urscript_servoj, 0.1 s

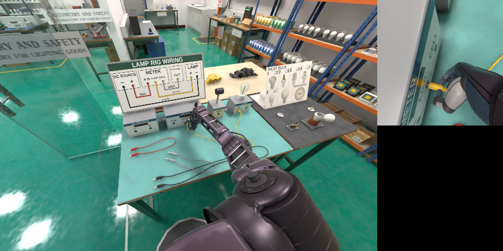R joints 31 37 -17 65 43 -67 132, 590 -356 840, 71 45 -54, -27 -53 -80, 2, tips 13 28 90, 15 47 92, 6 38 52, -9 37 46, -18 35 43. Torso joints 719. Base. Camera 115 -48 1440, 56 -39 -74, -57 -82 0
servoj([0.5381, 0.6491, -0.2949, 1.1361, 0.7589, -1.1748, 2.3122])
rq_move(249)
set_thumb([0.013, 0.028, 0.090])
set_index([0.015, 0.047, 0.092])
set_middle([0.006, 0.038, 0.052])
set_ring([-0.009, 0.037, 0.046])
set_little([-0.018, 0.035, 0.043])
set_torso([0.719])
set_base([0.000, 0.000, 0.0000])

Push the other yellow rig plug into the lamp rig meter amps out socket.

servoj([0.5391, 0.6314, -0.2916, 1.1312, 0.7041, -1.1300, 2.3663])
rq_move(255)
set_thumb([0.018, 0.051, 0.075])
set_index([0.021, 0.026, 0.075])
set_ring([-0.009, 0.036, 0.047])
set_little([-0.018, 0.034, 0.043])
set_base([0.000, 0.000, -0.0001])
